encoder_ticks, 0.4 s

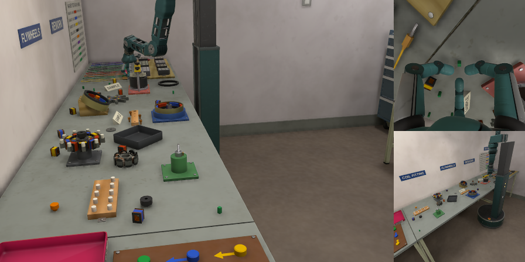R joints 56 12 90 -15 -65 -158, 302 -375 824, 0 0 -100, -23 97 0, 23, tips 0 -20 136, 17 10 136, -17 10 137. Torso joints 727. Base. Camera 301 2089 1321, -16 -93 -34, -98 18 -2
2685,2185,3073,1881,1313,255,23,0,-20,136,17,10,136,-17,10,137,727,0,0,2048

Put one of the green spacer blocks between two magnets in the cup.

2684,2185,3049,1878,1333,263,23,0,-20,136,18,10,137,-17,10,137,727,0,0,2048
